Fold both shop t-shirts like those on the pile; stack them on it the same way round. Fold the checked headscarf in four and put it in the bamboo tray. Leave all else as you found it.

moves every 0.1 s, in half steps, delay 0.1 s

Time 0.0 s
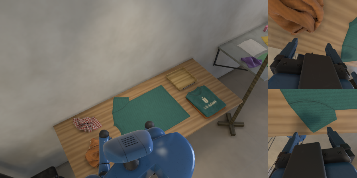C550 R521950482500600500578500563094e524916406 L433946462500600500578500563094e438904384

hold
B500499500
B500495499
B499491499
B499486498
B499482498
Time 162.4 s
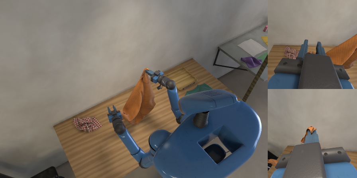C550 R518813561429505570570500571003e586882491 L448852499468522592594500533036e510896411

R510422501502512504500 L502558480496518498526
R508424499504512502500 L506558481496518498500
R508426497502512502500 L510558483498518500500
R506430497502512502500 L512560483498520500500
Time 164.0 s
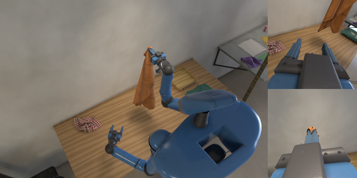C550 R523760560453498588588500547003e556842504 L459899485519529594598500480070e519899399

R504466498502506502500 L517534488498512500500
R504468498502506502500 L515532489498510500500
R504470498500506500500 L513532491498510500500
R504470496500506500500 L513530491498510500500
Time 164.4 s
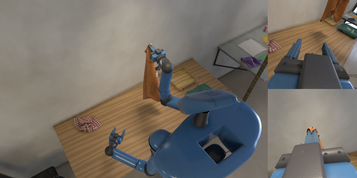C550 R523753560457497590590500543003e553835504 L462907483527530592596500472070e520900399

R502474498 L513528491498510500500
R502474498502504502500 L513526493500508500500
R502476498502506502500 L513524493500508500500
R502476498 L515526492498508500500
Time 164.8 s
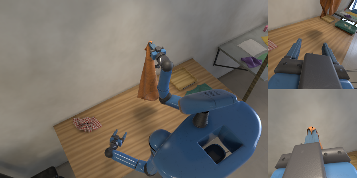C550 R523747560461497592592500539003e550829503 L465914481534530589593500464070e520900399

R504478498500504500500 L513524493498508500500
L510514495
hold
R500498500
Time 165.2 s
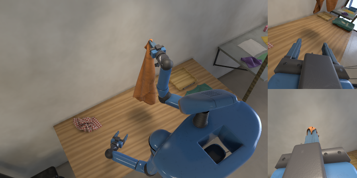C550 R524744559462497593593500538003e549826503 L467917480537531587592500461070e520900399

hold
hold
hold
hold
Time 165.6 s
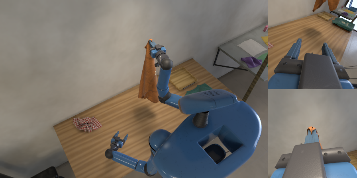C550 R524744559462497593593500538003e549826503 L467917480537531587592500461070e520900399

hold
hold
hold
hold
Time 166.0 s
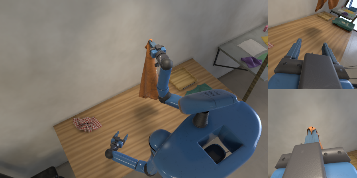C550 R524744559462497593593500538003e549826503 L467917480537531587592500461070e520900399

hold
hold
hold
hold
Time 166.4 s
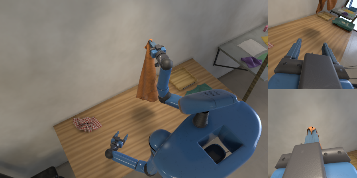C550 R524744559462497593593500538003e549826503 L467917480537531587592500461070e520900399

hold
hold
hold
hold
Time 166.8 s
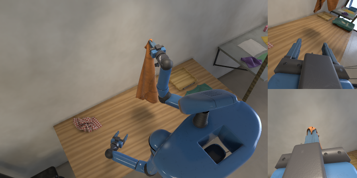C550 R524744559462497593593500538003e549826503 L467917480537531587592500461070e520900399

hold
hold
hold
hold
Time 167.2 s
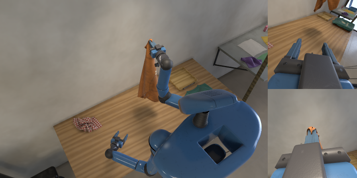C550 R524744559462497593593500538003e549826503 L467917480537531587592500461070e520900399

hold
hold
hold
hold
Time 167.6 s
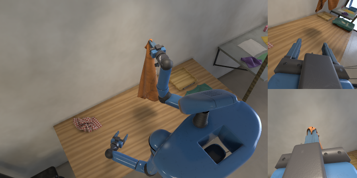C550 R524744559462497593593500538003e549826503 L467917480537531587592500461070e520900399

hold
hold
hold
hold
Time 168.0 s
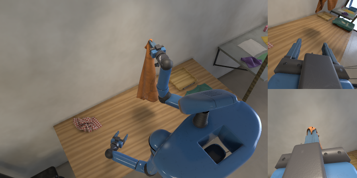C550 R524744559462497593593500538003e549826503 L467917480537531587592500461070e520900399

hold
hold
hold
hold
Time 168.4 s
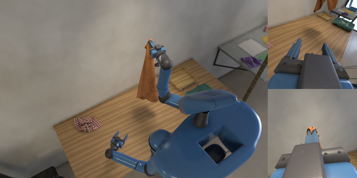C550 R524744559462497593593500538003e549826503 L467917480537531587592500461070e520900399

L511500513
L521502526502496500500
L527502534502494500500
L532502539502494500500
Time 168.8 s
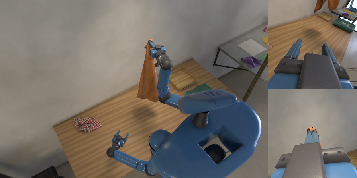C550 R524744559462497593593500538003e549826503 L470917484536530588593500463070e521900399

L539504548502494500500
L546506556502492500497
L552506563504490500500
L557508571504488500500
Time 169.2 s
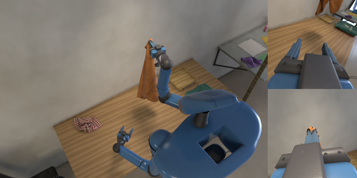C550 R524744559462497593593500538003e549826503 L479918495531529590595500468070e526900397

L557508573504488500500
L557508571504490500500
L553506567504490500500
L548506560502490498500
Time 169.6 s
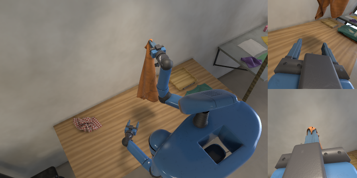C550 R524744559462497593593500538003e549826503 L493921513523526594597500476067e530900396

L541504550502492498500
L534504543502494500500
L528504536502494500500
L521502528502496500500
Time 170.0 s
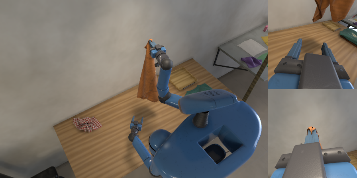C550 R524744559462497593593500538003e549826503 L500922522519525595598500481067e529900397

L511500515
hold
hold
hold
hold
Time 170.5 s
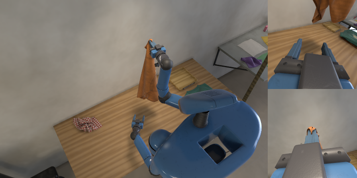C550 R524744559462497593593500538003e549826503 L502922525517524595598500482067e529900399

hold
L503500514498498500497
L507502527496498500497
L510502537496498500500
L508504543494498501500
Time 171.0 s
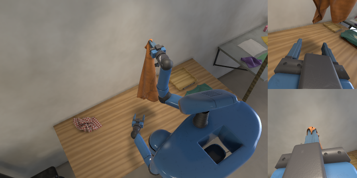C550 R524744559462497593593500538003e549826503 L503922528517526595599500483067e528900401

L509504551494498503500
L512506559492498503500
L515506569492498501500
L515506575490498501500
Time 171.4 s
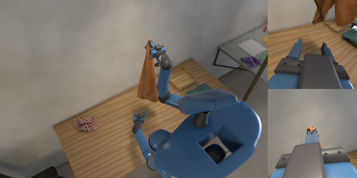C550 R524744559462497593593500538003e549826503 L505923540515530594599500484064e525899410

L516508581490498501500
L518508583490498501497
L518506581488496501500
L516506579488496503500
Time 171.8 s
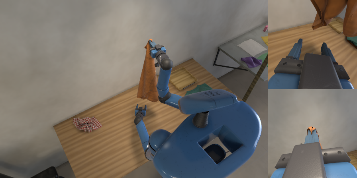C550 R524744559462497593593500538003e549826503 L508925558513537592599499486064e522894427

L513506571490498503500
L512504561492498501500
L511504553494498501500
L508504545494498501500
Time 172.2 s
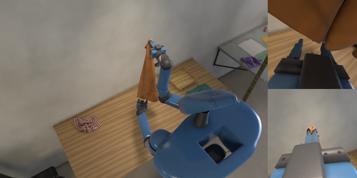C550 R524744560462497593593500538003e549826503 L512926574511543589599500488061e521884445

L507502535494498501500
L507502529
L504500516
L500498504498500500500
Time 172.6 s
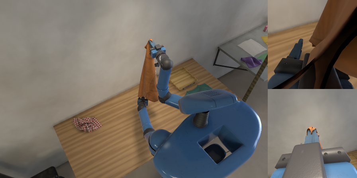C550 R524744560462497593593500538003e549826503 L513927583510546588599500489061e520875456

L500500498
hold
hold
hold
